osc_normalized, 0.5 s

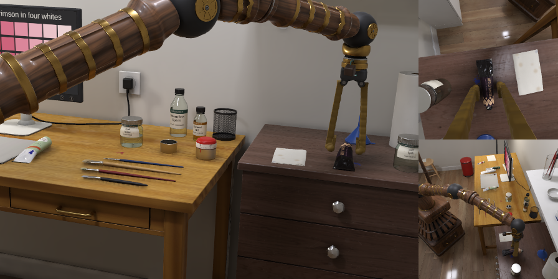R 1209 131 93, 0 0 -100, -71 71 0, 56. Camera 124 -919 490, 50 82 -26, 86 -51 5

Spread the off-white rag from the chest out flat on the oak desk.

[-0.435, 0.290, 0.184, 0.003, -0.001, 0.034, 0.56]
